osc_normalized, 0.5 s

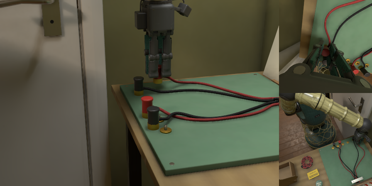R 661 191 56, 1 0 -100, -10 -99 0, 19. Camera 355 -621 323, 29 89 -36, 95 -31 -2

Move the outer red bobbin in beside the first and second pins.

[-0.381, -0.455, -0.010, 0.000, 0.003, 0.214, 0.86]
